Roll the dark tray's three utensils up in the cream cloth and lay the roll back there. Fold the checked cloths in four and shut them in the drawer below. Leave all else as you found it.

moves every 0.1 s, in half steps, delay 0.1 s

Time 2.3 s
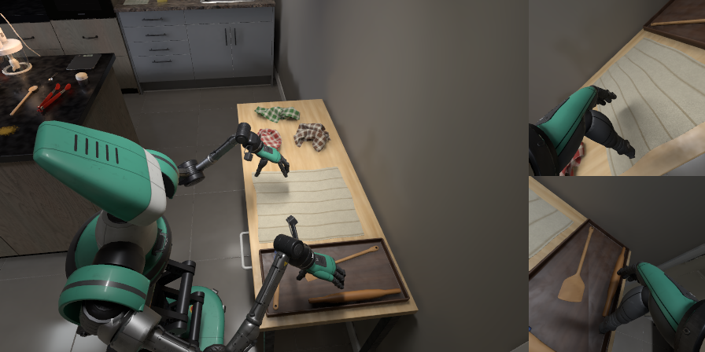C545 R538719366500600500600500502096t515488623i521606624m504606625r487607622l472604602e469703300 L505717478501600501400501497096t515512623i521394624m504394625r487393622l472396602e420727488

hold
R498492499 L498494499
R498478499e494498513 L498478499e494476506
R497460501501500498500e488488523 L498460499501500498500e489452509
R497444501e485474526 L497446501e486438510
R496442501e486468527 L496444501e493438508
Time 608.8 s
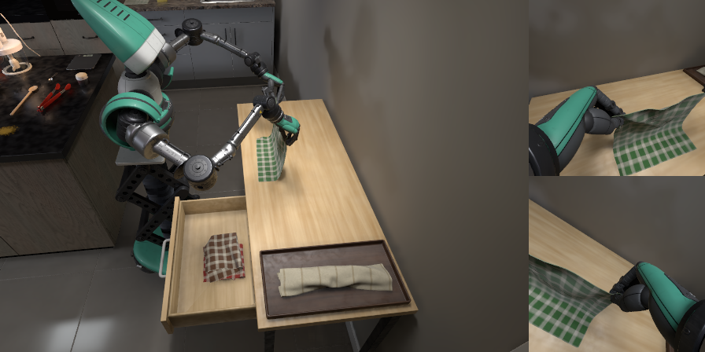C545 R520691501495599513599504511000t513542624i520551626m502547625r487547621l472549609e447669428 L512691571504579438400498491000t515457624i525450626m505451627r488454622l472451609e413639639

hold
hold
hold
hold
hold
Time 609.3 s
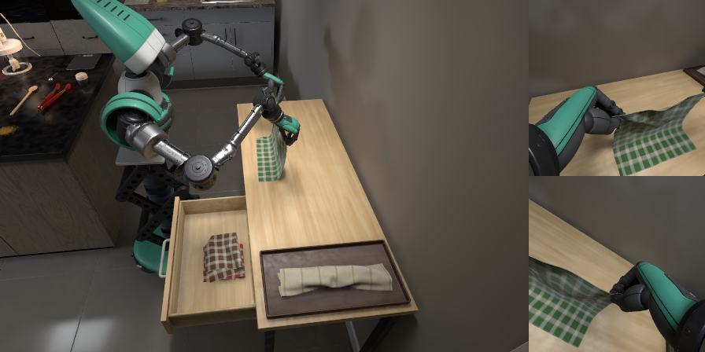C545 R520691501495599513599504511000t513542624i520551626m502547625r487547621l472549609e447669428 L512691571504579438400498491000t515457624i525450626m505451627r488454622l472451609e413639639

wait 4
R508502500500500498500 L506502502
R518504501 L514504501
R528508503500500496500 L524508501502500498500e517496487
R536510502502500494500 L530512502502500496500
R538514502502500494500 L532514502502498494500
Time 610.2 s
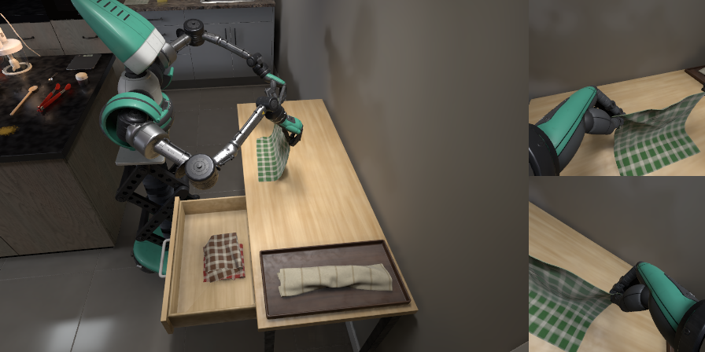C545 R524692501497599513599502511000t513542624i520551626m502547625r487547621l472549609e448670429 L516693571505579439400499491000t515457624i525450626m505451627r488454622l472451609e415639637

R536514502502500494500 L532514502502498494500
R536514502500500494500 L532514500
R536516502500500494500 L532516502502498496500
R536516502500500494500 L532516502502498494500
R534518502502500494500 L530516502
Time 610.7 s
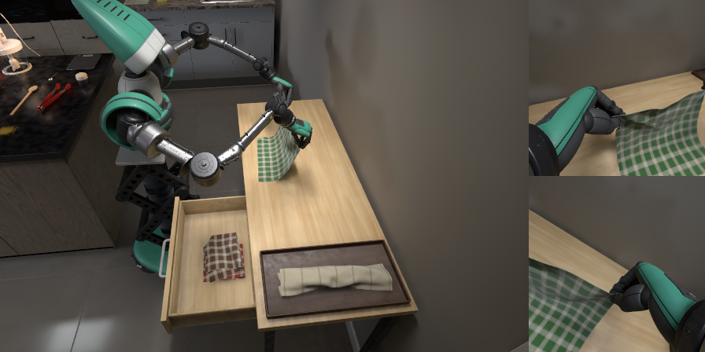C545 R534696502501599514599497511000t513542624i520551626m502547625r487547621l472549609e450671434 L525697572509580440401503490000t515457624i525450626m505451627r488454622l472451609e421642634

R534518502502500492500 L530518502502500494500
R532520504500500492500 L530518500502500492500
R534520502499502490500 L530520502502498492500
R532522504499500490500 L530522502502498492500
R532522502499500490500 L530522502501500490500
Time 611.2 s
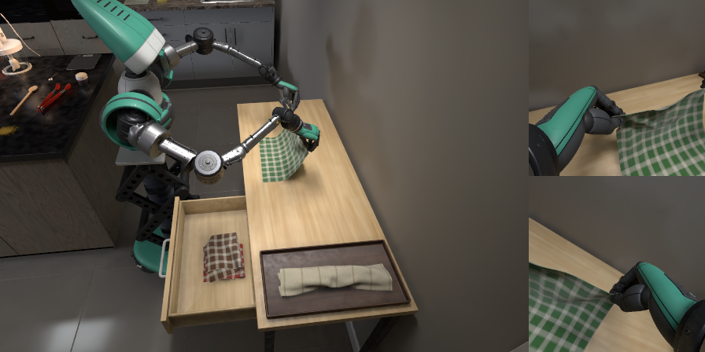C545 R544701503508599515599490511000t513542624i520551626m502547625r487547621l472549609e452673438 L533702573513580442401508489000t515457624i525450626m505451627r488454622l472451609e425646630

R532524504500500492500 L528524503501500490500
R530524502499500490500 L526526503502500492500
R528526503499500490500 L526526503502498492500
R524528503499500488500e502506508 L524528501501498490500
R522530503499502488500 L522530501503500488500
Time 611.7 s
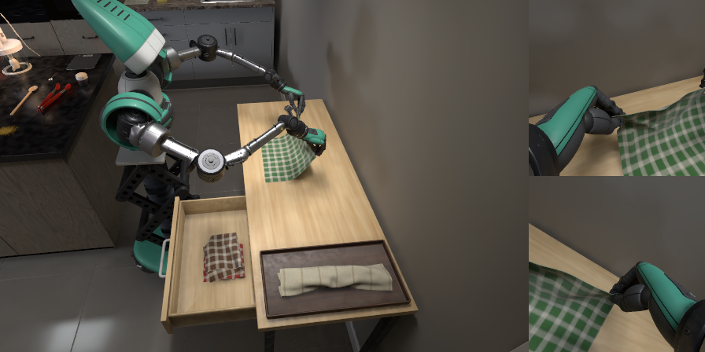C545 R552708504515598514598483511000t513542624i520551626m502547625r487547621l472549609e453675443 L540708574520580443402516489000t515457624i525450626m505451627r488454622l472451609e429653626

R520532501499502488500 L520532501503500488500
R518534503499500488500 L518532501503500488500
R512528503499500488500 L514528501501498488500
R508520502 L510522499502498492500
R504508500500500496500
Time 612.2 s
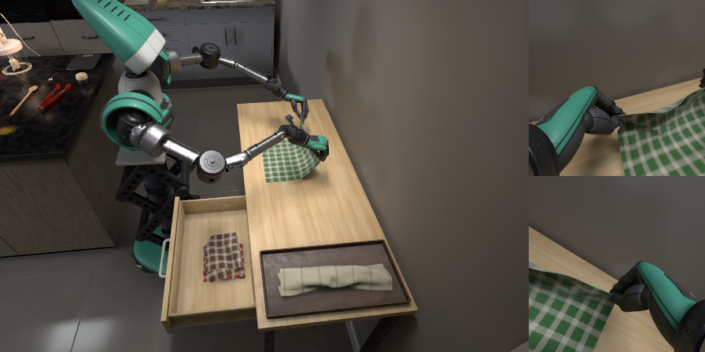C545 R557716504525596513596473511000t513542624i520551626m502547625r487547621l472549609e452678445 L545716575528579445404526489000t515457624i525450626m505450627r488454622l472451609e432661623

L500502500500500498500
hold
hold
hold
hold
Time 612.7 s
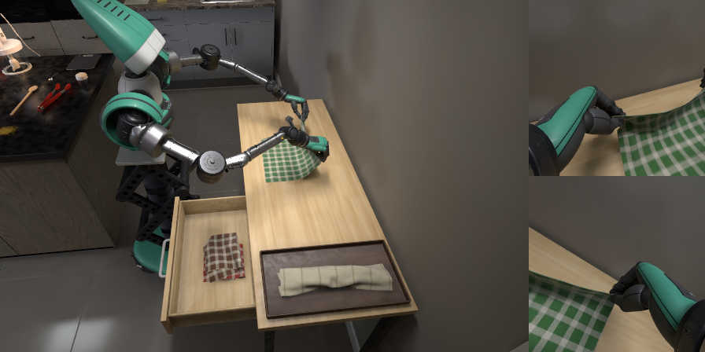C545 R557717504526596513596473511000t513542624i520551626m502547625r487547621l472549609e452679445 L546717575529579445404527489000t515457624i525450626m505450627r488454622l472451609e432663622

L500498500
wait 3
R492504500502500496500 L498502498502500498500
R486510501502500494500 L498506498502500496500
R480516499500500492500 L496512498502500494500
R476516497499502490500 L494516498502500494500
R472518497499502490500 L490520499504500492500
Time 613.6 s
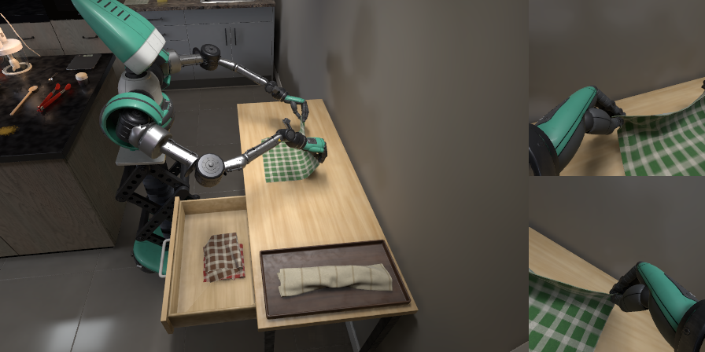C545 R555718504529595514594469511000t513542624i520551626m502547625r487547621l472549609e450681443 L545718574531579446405530489000t515457624i525450626m505450627r488454622l472451609e432663622

R472520497499500490500 L488518501504500492500
R472520497499500490500 L488518497504500492500
R472518495501500490500 L486518497504498492500
R474518495501500490500 L484516497504498492500
R474520493499500488500 L482516499504498492500
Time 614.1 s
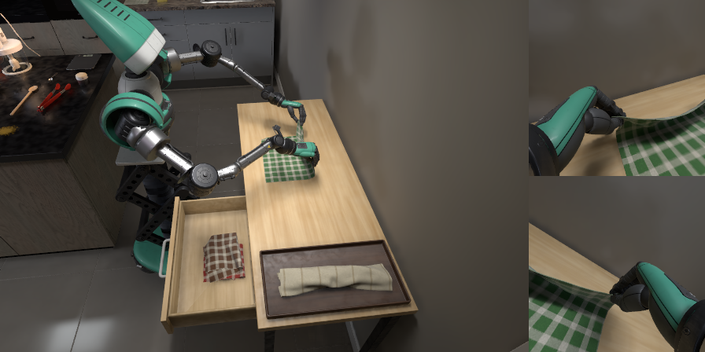C545 R548723503538591513591460510000t513542624i520551626m502547625r487547621l472549609e444687437 L543723574536578449408537490000t515457624i525450626m505450627r488454622l472451609e433657621

R472518493499502488500 L478520495506500492500
R472518493499502488500 L474518493505498490500e500498502
R474518493499500488500 L469518490506498492500e493504510
R474518491499500488500 L469516490506498492500e489512515
R472516491499500490500 L470516492504498492500e487516517
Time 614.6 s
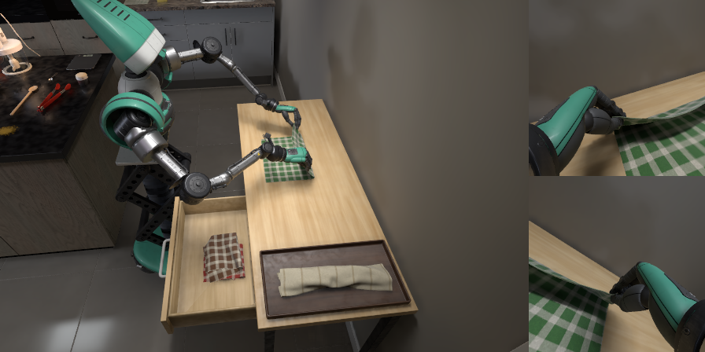C545 R543728502547588513587452509000t513542624i520551626m502547625r487547621l472549609e437693432 L538727573543577452411544490000t515457624i525450626m505450626r488454622l472451609e433654621

R472514493501500490500 L472514493503498490500e489518515
R470516496499502490500e475514485 L472514493504500492500e487518515
R470514496499502490500 L472512493504500492500e487516515
R470512498500500492500 L472510495504498492500e489514513
R470512498500500492500 L470510496504498494500e485516515
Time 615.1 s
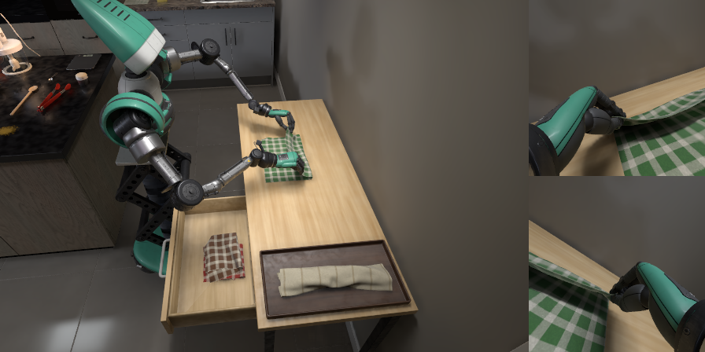C545 R535732500556582512582443509000t513542624i520551626m502547625r487547621l472549609e431697428 L530732571550575457415551491000t515457624i525450626m505450626r488454622l472451609e430658625

R468512496500502492500 L470510496504498494500e479520519
R468510498500502492500 L470508496504498492500e481524517
R468512498500500492500 L470510498504498492500e479526517
R470508498500500492500 L472508497504498494500e479524517
R470508498500500492500 L472508497502498496500
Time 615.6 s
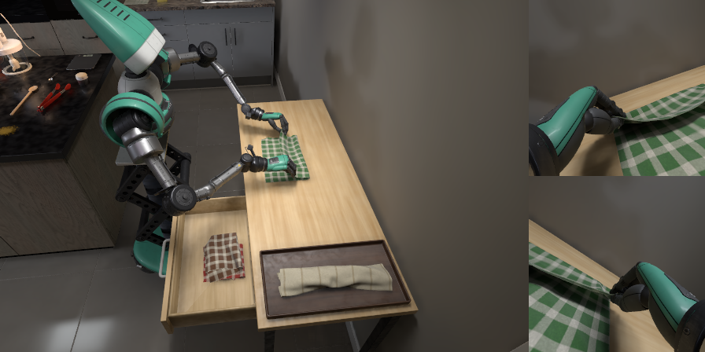C545 R528734499561578512578438508000t513542624i520551626m502547625r487547621l472549609e424700426 L523734570555574460418556491000t515457624i525450626m505450626r488454622l472451609e425663629

R468510498500502492500 L470508496502498496500
R468508498500502494500 L470506496504498494500
R468508498500502494500 L468508496506498496500
R468508498500500494500 L468508496504498496500
R468508498500500494500 L470506496502498496500
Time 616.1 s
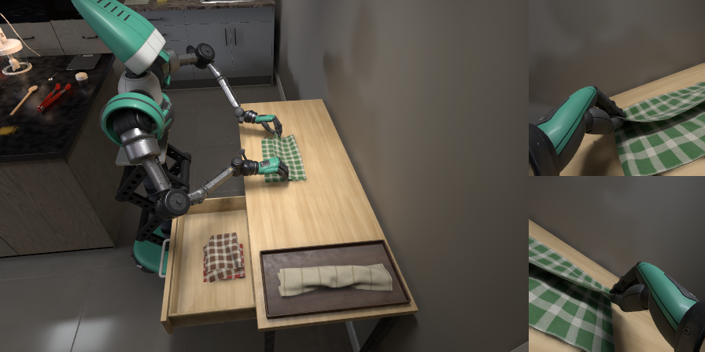C545 R519737498566574511574433507000t513542624i520551626m502547625r487547621l472549609e418702423 L515736569559572465421561492000t515457624i525450626m505450626r488454622l472451609e422666632

R470506498500500494500 L472506497502498496500e482518509
R470506498500500494500 L472506497502498496500e479522511
R476506497 L476506499502500496500e486514507
R482506499502500498500 L484504497502500496500e494508502
R492502498 L494500498
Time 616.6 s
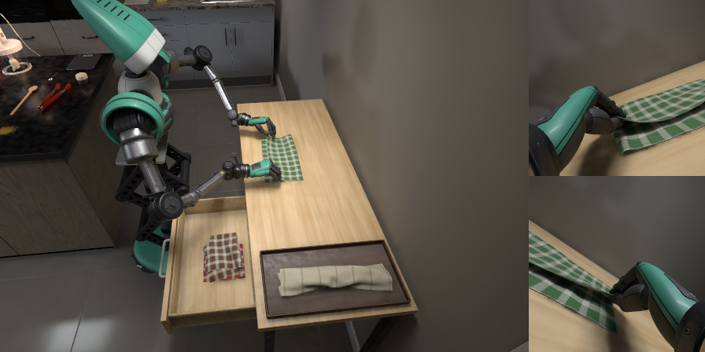C545 R511739497570571511570429508000t513542624i520551626m502547625r487547621l472549609e413703421 L508738568562571467423563492000t515457624i525450625m505450626r488454622l472451609e418669634

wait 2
R500498500
hold
R498498500 L498500500
R494500498 L496502500502498498500
R490502497498500498500 L494504500
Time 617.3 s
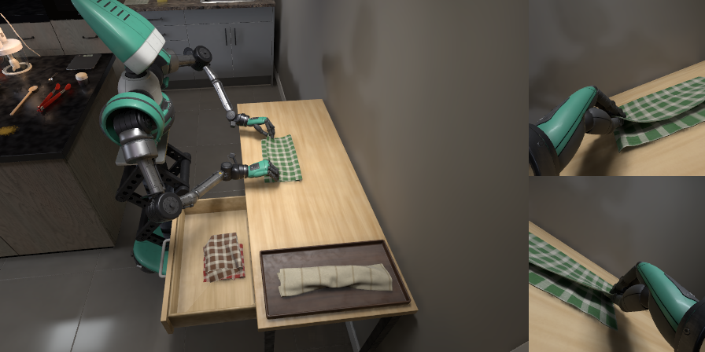C545 R510739497570570512570429507000t513542624i520551626m502547625r487547621l472549609e412703421 L507738568563571468424564492000t515457624i525450625m505450626r488454622l472451609e418670634

R488502497 L492504498502498498500
R486502499 L492502498502498498500
R486502499 L492502500
R490502499500500498500 L494502500502498500500
R494500498
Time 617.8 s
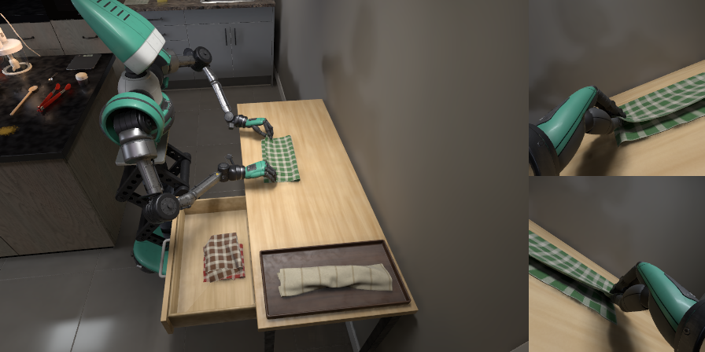C545 R507739496571570511569429508000t513542624i520551626m502547625r487547621l472549609e411702420 L505739568565570470425566492000t515457624i525450625m505450626r488454622l472451609e417671634

R496500498
L500500500
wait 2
Ri499483493 Lr500499500
Rt504517493i500490496m502499498r500505501l499504500 Lt502483492i496508496m500504496r500495500l500496500
Rt502501498i500505500m501510500r499513501l499508500 Lt501500498i497496499m499492499r500491500l500492500
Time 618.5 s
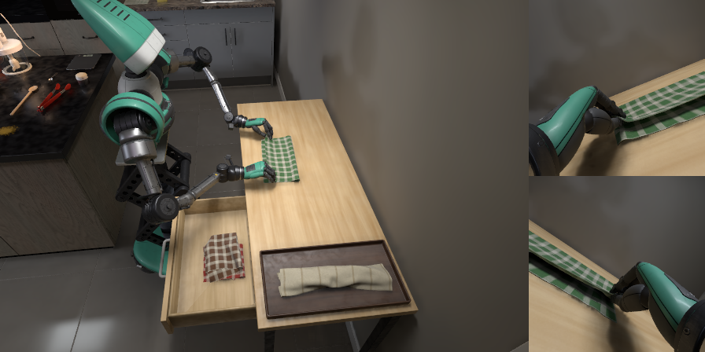C545 R506739496571569511569428508000t514541624i521550626m503547625r487547621l472549609e410702419 L505740568565570471425565492000t515457624i525450626m505450626r488453622l472451609e417671634

Rt501489500i499512500m501512500r499516500l499516501 Lt500512500i498487500m499487500r499481502l500486500
Rt501486500i499514500m501517501r500512500l500512500 Lt501516501i498487499m500485500r500486501
Rt501486501i500512499m501512500r501507499 Lt501517501i498486499r500491499
Rt500494500i500505499m500506500l501504499 Lt500507501i499494500m500496500l500495500
Rt500499500i500501500 Lt500501500i500499501
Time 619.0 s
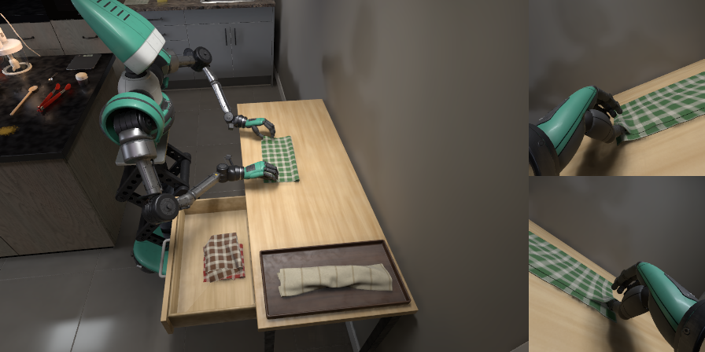C545 R506739496571569511569428508019t515530624i521564626m504564625r487563622l471564610e410702419 L505740568565570471425565492019t515470624i521437625m504436626r487436623l472437609e417671634

Ri500499500r500501500 Lm500501500
Lt500499500
Ri500499500
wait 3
R498498492 L496500508
R495498482 L493500516
R493498472 L487498527502500500500
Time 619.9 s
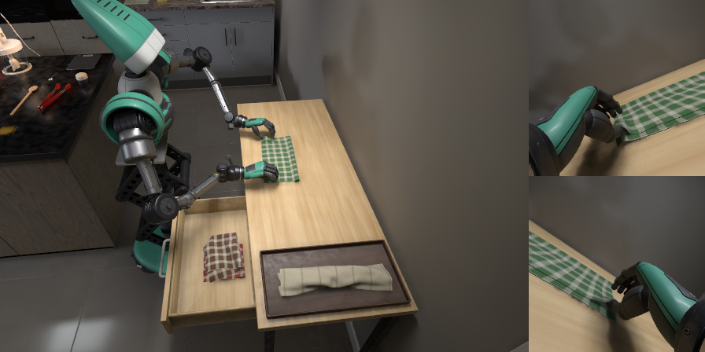C545 R506739496571569511569428508021t515529624i521564625m504565625r488565621l472566609e410702419 L505740568565570471425566492020t515471624i521436626m504435626r487435621l472434609e417671634

R492498466 L484496531
R490496464500498502500e494468470 L482494533
R488496465500496504500 L482494533500502502500
R486492463500496508500 L480492533500502504500
R486488463501496510500 L480488533502502506500
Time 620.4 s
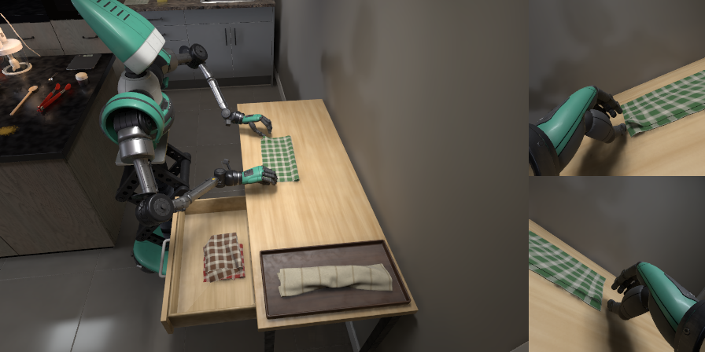C545 R504739487570570512570429509021t515529624i521564625m504565625r488565621l472566609e408696412 L501739576564571471425565492020t515471624i521436626m504435626r487435621l472434609e411668639

R488482469499494510500 L483484527502504508500
R495480478497492512500 L491482520505506510500e467484520
R501478486495488516500 L499478514507506514500
R508476492495486520500 L503476512509508516500
R512470493495484520500 L505468510509508516500
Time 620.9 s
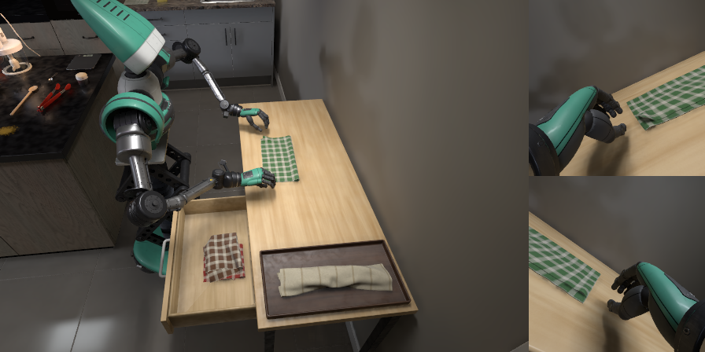C545 R502735480561578515576437515021t515529624i521564625m504565625r488565621l472566609e407684404 L497735582557577471419559497020t515471624i521436626m504435626r487435621l472434609e402664644

R514466495495484520500 L504466508509508516500
R518462495495484522500 L504462504509508516500
R520462497495484522500 L504462502509510516500e502454502
R520468499497486516500 L506468500509508514500e516442495
R516476499499490512500 L506476502507506510500e522440491
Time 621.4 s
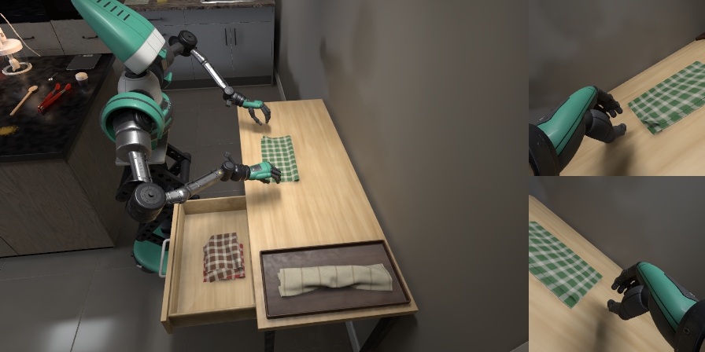C545 R505728479545587518583451528021t515529624i521564625m504565625r488565621l472566609e411672401 L497728584545585473413548506020t515471624i521436626m504435626r487435621l472434609e400654646

R508486500 L504486504
hold
hold
hold
R500498500 L500498500
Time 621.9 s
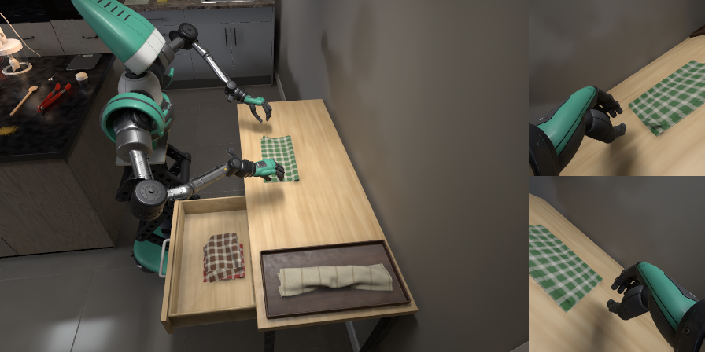C545 R507724479538591519584458533021t515529624i521564625m504565625r488565621l472566609e413670401 L498724584539588475410543511020t515471624i521436626m504435626r487435621l472434609e403647645

L500498500
Re502504498 Le502494498
Re502508496 Le506492498
R500502500
Re500506498 L500498500e502496498
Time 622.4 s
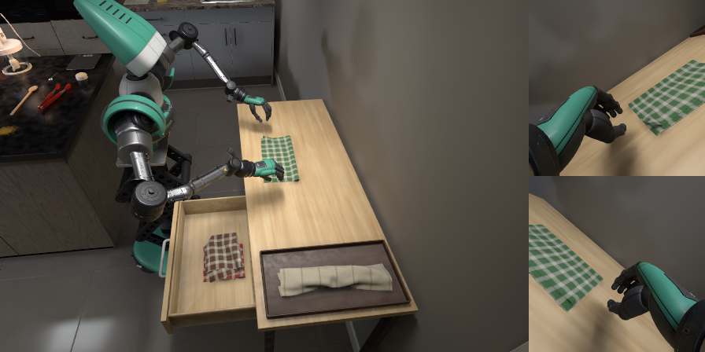C545 R507724480538591519585458533021t515529624i521564625m504565625r488565621l472566609e413671401 L498724584539588475410543511020t515471624i521436626m504435626r487435621l472434609e403646645

Le502494496
hold
hold
hold
hold
L502500498
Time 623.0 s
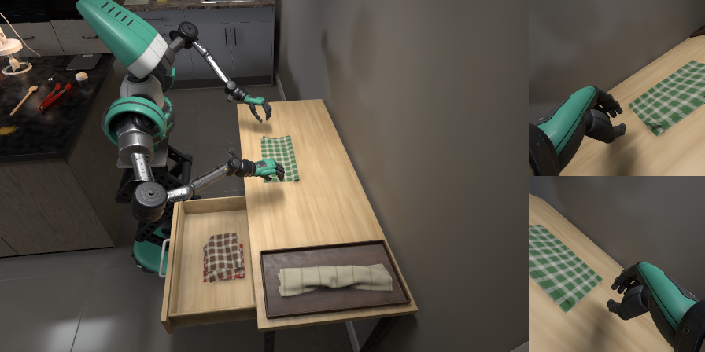C545 R507723479538591519584458533021t515529624i521564625m504565625r488565621l472566609e413672400 L498724584539588474410543511020t515471624i521436626m504435626r487435621l472434609e404645644

L505496488502506500500
L508488470502516498500e512504495
L513480449504528494500
L514476427504540494500
L513470407506550494500
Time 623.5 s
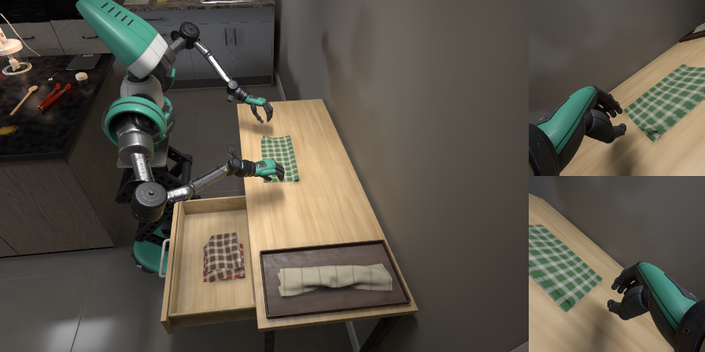C545 R507724479538591519584458533021t515529624i521564625m504565625r488565621l472566609e413672400 L499722580538588473412544518020t515471624i521436626m504435626r487435621l472434609e406645643

L509470393508558494500
L500470386512564493500
L492474386516568493500
L486476391520568495500e552532463
L483480401522564495500e554540457
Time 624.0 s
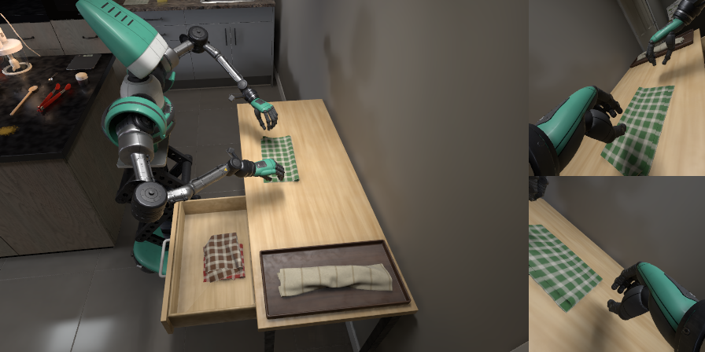C545 R507724480538591519584458533021t515529624i521564625m504565625r488565621l472566609e413672400 L501715554527589464434544561020t515471624i521436626m504435626r487435621l472434609e419648636

L484482419524558497500e552544453
L489486434526552499500e548550451
L496486454528542499500e541552450
L500492470526532501500e535552450
L505492486524524503500e528550453
